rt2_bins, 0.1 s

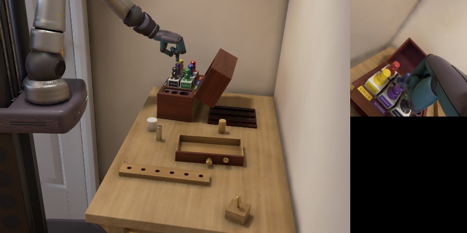R 466 304 191, 29 2 -96, 95 7 29, 0, tips 21 44 81, 18 46 124, 6 43 74, -10 40 66, -22 39 60. Base. Camera 443 -1122 667, 1 89 -45, 100 0 3

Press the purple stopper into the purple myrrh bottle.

0 128 128 127 128 128 128 255 128 128 128 128 128 128 128 128 128 128 128 128 128 128 128 128 128 128
